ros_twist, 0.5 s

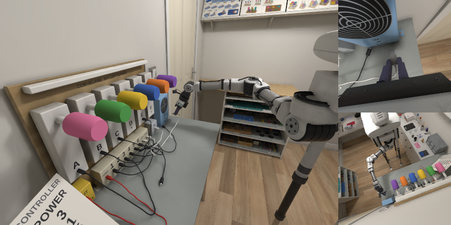R 853 -332 910, 42 1 -91, 0 -100 -1, 16. Base. Camera 503 604 1391, 36 -83 -43, -92 -39 -2

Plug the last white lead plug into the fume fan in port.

twist: {linear: {x: 0.023, y: -0.013, z: -0.002}, angular: {x: 0.00, y: 0.01, z: -0.01}}
gripper: {position: 0.000}
cmd_vel: {linear: {x: 0.000, y: 0.000}, angular: {z: 0.000}}
